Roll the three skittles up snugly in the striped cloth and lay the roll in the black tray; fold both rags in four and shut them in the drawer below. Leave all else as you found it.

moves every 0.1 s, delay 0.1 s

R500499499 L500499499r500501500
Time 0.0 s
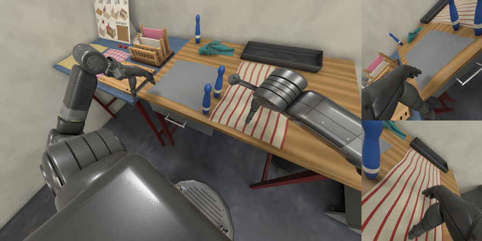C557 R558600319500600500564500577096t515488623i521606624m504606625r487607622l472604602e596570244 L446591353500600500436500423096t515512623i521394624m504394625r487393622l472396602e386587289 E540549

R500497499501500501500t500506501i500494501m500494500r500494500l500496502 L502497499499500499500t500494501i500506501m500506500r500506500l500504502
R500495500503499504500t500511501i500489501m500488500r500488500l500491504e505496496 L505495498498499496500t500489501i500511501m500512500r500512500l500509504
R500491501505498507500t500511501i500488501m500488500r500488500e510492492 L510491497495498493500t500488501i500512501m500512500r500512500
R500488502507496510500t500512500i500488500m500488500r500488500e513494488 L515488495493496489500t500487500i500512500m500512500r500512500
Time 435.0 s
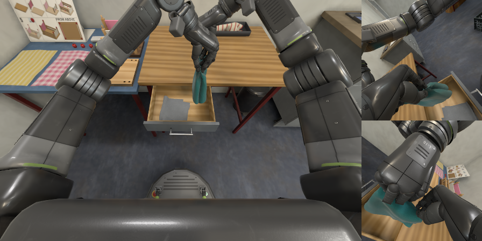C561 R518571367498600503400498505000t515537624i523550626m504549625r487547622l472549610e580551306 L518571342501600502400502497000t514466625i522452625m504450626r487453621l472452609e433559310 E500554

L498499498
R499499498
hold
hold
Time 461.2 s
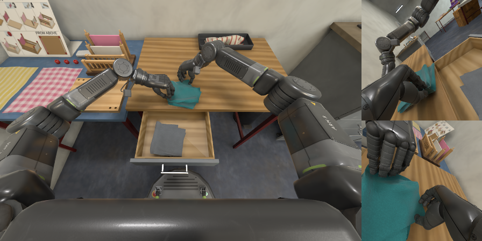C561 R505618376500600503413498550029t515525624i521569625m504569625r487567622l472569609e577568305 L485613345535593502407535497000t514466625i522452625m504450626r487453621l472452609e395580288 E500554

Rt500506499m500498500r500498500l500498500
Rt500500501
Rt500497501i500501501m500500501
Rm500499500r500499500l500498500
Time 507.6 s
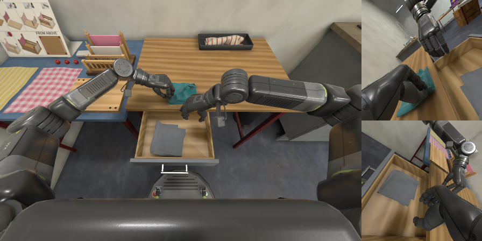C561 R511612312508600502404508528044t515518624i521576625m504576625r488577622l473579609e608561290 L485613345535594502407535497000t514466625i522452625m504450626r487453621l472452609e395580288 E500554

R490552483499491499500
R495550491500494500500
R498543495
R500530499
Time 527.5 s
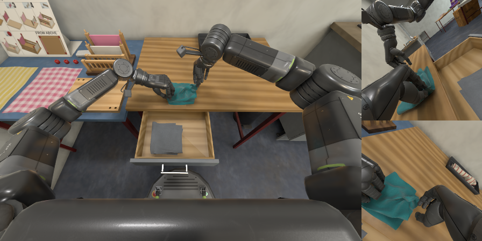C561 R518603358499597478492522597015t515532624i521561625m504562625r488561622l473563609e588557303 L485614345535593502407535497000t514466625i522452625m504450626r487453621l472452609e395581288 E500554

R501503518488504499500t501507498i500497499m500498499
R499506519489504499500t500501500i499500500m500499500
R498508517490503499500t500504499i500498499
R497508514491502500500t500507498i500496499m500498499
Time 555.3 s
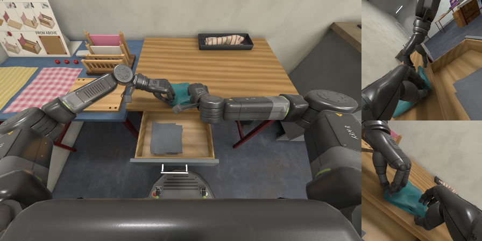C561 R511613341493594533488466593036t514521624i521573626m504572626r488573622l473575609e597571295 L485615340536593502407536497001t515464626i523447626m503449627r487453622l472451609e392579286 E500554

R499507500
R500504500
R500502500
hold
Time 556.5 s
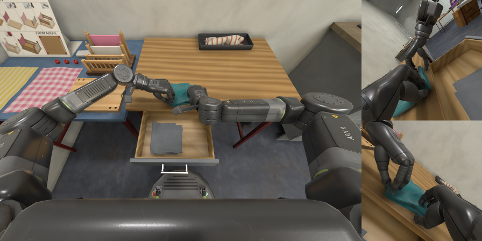C561 R510616341493594533488466593029t515524625i521568626m504568626r488569622l473572609e596573295 L485615340536593502407536497001t515464626i523447626m503449627r487453622l472451609e392579287 E500554

R500500501t500506500i500494500m500494500r500495500l500495500
R500500501t500505500i500494500m500494500r500495500l500495500
Rt500505500i500494500m500494500r500495500l500495500
Rt500505500i500494500m500494500r500495500l500495500
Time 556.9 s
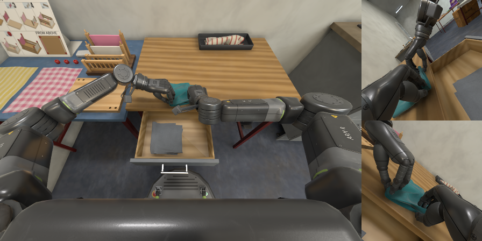C561 R510616342493594533488466593015t515531625i521561626m504561626r488563622l473566609e596573295 L485615340536593502407536497001t515464626i523447626m503449627r487453622l472451609e392579286 E500554

R501500500t500505500i500494500m500494500r500495500l500494500
R501500501t500506500i500493500m500494500r500495500l500494500e500497501
Rt500506499i500493499m500494499r500494500l500494500
R500499501t500507499i500492498m500493499r500494500l500494500
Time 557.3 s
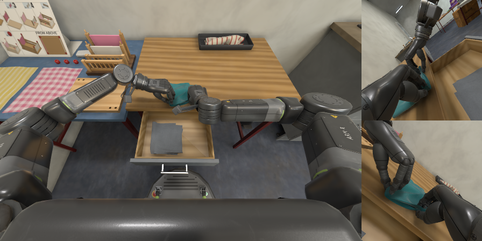C561 R510617342492594533488466593004t515535625i521554626m504554626r488557622l473559609e596573295 L485615340536593502407536497001t515464626i523447626m503449627r487453622l472451609e392579287 E500554

R500500500t500505499i500496499m500498499r500493500l500493500
Rt501512497i500493498m500496498r500493499l500494500
Rt501519494i499489496m500494497
Rt502523492i499487495m500493497
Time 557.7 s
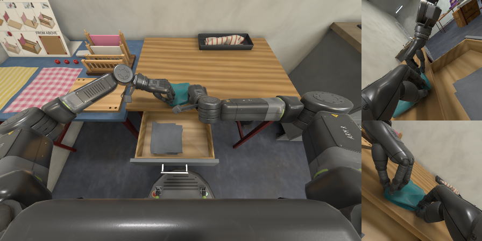C561 R510617343493594533488466593001t515536626i521552626m504552626r487549622l472551610e596572295 L485615340536593502407536497001t515464626i523447626m503449627r487453622l472451609e392579287 E500554

Rr500499500
hold
Rt502524492m501492497
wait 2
Ri496487495m501492496
hold
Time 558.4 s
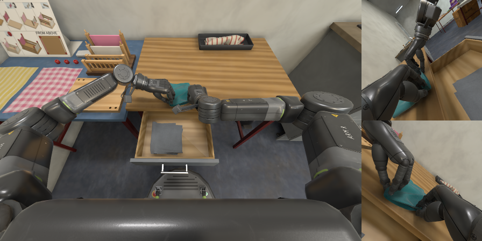C561 R510616343492594533488466593000t515536626i523551626m503552627r487548622l473549610e596572295 L485615340536593502407536497001t515464626i523447626m503449627r487453622l472451609e392579287 E500554

Rt502524491
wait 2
R501499499 L501498499
R501498498 L501497499
R501496497 L500496499
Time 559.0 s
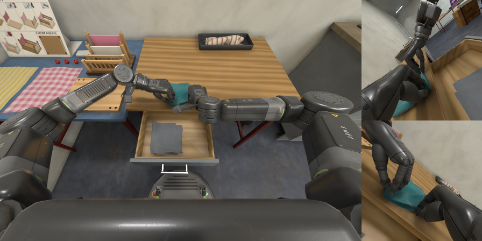C561 R510616343493594533488466593000t514536626i519551626m503551627r487548622l473549610e596572295 L486615340536593502407536497001t515464626i523447626m503449627r487453622l472451609e392579287 E500554

R501494496 L500495498
R500492495 L500494498
R500491495 L500494498
R500492495 L500494498
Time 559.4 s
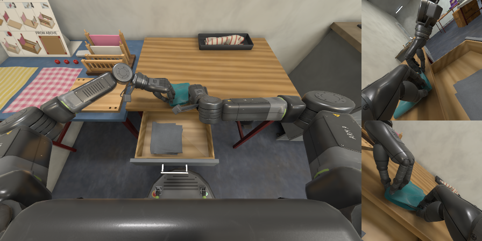C561 R510615341493594533488466593000t514536626i519551626m503551627r487548622l473549610e596572295 L486614340536593502407536497001t515464626i523447626m503449627r487453622l472451609e391578287 E500554

R501493496 L500495498
R501495497 L500496498
R500496497 L500497499
R500498498
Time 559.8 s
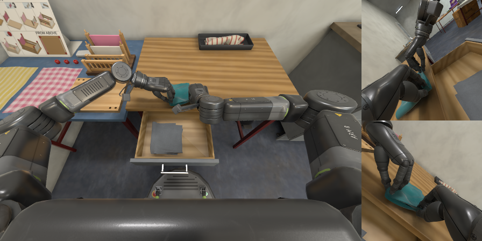C561 R511612340493594533488466593000t514536626i519551626m503551627r487548622l473549610e597571295 L485612339536593502407536497001t515464626i523447626m503449627r487453622l472451609e391578286 E500554

hold
hold
B496500500
B483500500
B467500500
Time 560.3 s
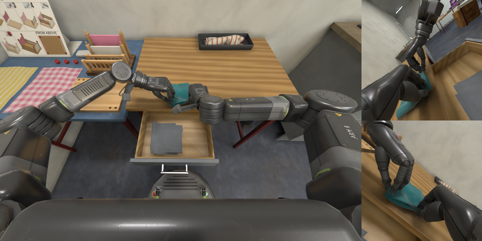C561 R510612340493594533488466593000t514536626i519551626m503551627r487547622l473549610e597571295 L485612339536593502407536497001t515464626i523447626m503449627r487453622l472451609e391577286 E500554

B454500501
B451500501
B456500501
B470500500
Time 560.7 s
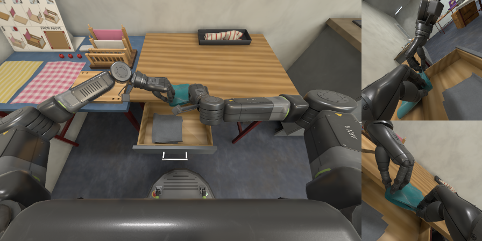C561 R510612339492594534488466593000t514536626i519551626m503551627r487547622l473549610e597571296 L485611339536593502407536497001t515464626i523447626m503449627r487453622l472451609e390577286 E500554

hold
hold
hold
hold
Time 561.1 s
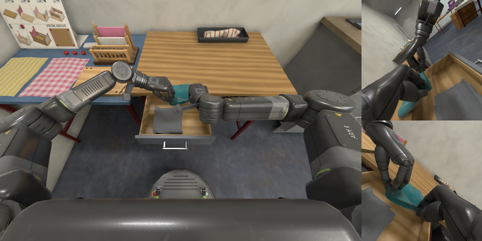C561 R511612341493594533488466593000t514536626i519551626m503551627r487547622l473549610e596571297 L485612340536593502407536497001t515464626i523447626m503449627r487453622l472451609e391578288 E500554

hold
hold
hold
hold
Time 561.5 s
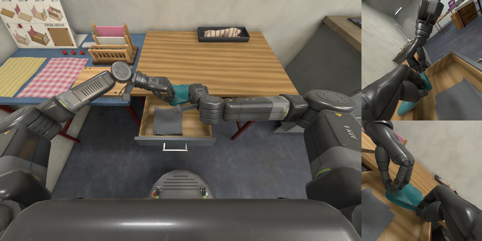C561 R510612340492594533488466593000t514536626i519551626m503551627r487547622l473549610e597571296 L485612339536593502407536497001t515464626i523447626m503449627r487453622l472451609e391577287 E500554

hold
hold
hold
R500500497 L500500497
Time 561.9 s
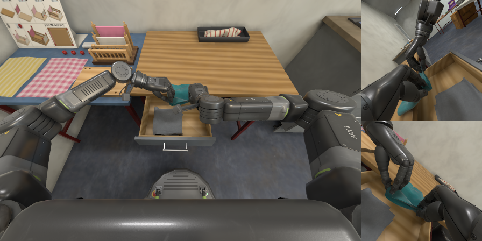C561 R511612340493594533488466593000t514536626i519551626m503551627r487547622l473549610e597571295 L485612340536593502407536497001t515464626i523447626m503449627r487453622l472451609e391577286 E500554

R500502495499501500500 L500502495
R500505492497501500500 L500505492
R500507490496501500500 L500507489
R500508489496501500500 L500509487
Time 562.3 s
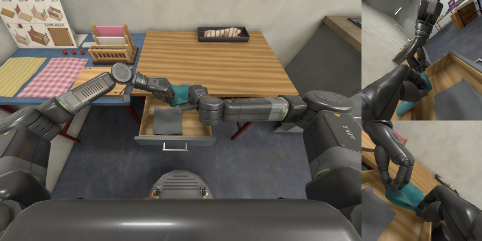C561 R510613339493595532489468594000t514536626i519551626m503551627r487547622l473549610e596571295 L485613338536593502407536497001t515464626i523447626m503449627r487453622l472451609e390578286 E500554

R500509488496502499500 L500509487
R501509487496502499500 L501510487
R500510487495502499500 L500510487
R500510488495501500500 L500510487
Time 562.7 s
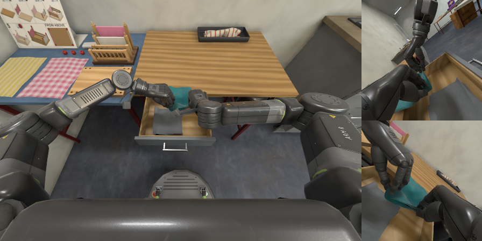C561 R510617334494596527491473596000t514536626i519551626m503551627r487547622l473549610e595574295 L485617334536593502407536497001t515464626i523447626m503449627r487453622l472451609e389580283 E500554

R500510488495501500500 L500510487
R501510488495501500500 L501510487
R501511488495501499500e498502500 L500510488
R500510488494501499500 L500510487
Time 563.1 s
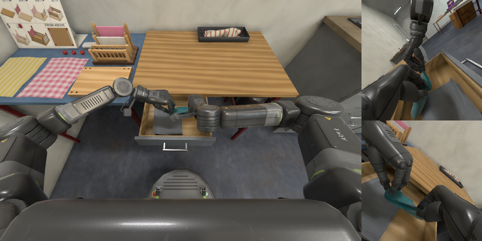C561 R510622330495598520492479598000t514536626i519551626m503551627r487547622l473549610e595576295 L485621329536593502407536497001t515464626i523448626m503449627r487453622l472451609e387581280 E500554

R500510489495501499500 L500510488
R500510490495500500500 L500510489
R500509491496500500500 L500509490
R500506493497500500500 L500506493
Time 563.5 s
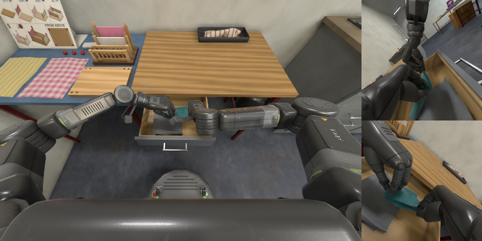C561 R510626325496599513493486599000t514536626i519551626m503551626r487547622l473549610e594578295 L485626325536593502407536497001t515464626i523448626m503449627r487453622l472451609e386583278 E500554

R500503495498501500500 L500504495
hold
hold
hold
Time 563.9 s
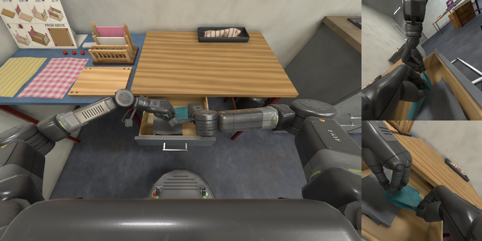C561 R510628324496599510494489599000t514536626i519551626m503551626r487547622l473549610e594579294 L485628323536593502407536497001t515464626i523448626m503449627r487453622l472451609e385584277 E500554

R501501498499500500500 L501500498
R501503497 L501501497
R501506495498500500500 L501504496
R500507494497500500500 L500505495
R500509494496500500500 L500507495
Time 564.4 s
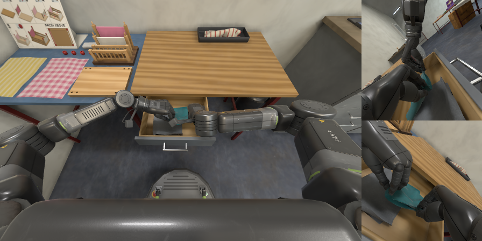C561 R510629323496600509494491599000t514536626i519551626m503551626r487547622l473549610e594579294 L485629322536593502407536497001t515464626i523448626m503449627r487453622l472451609e385584276 E500554

R500510494496500499500 L500507494
R501511495496500499500 L500508495
R501511495496500500500 L500507495e499500499
R501511495496500500500 L500508495
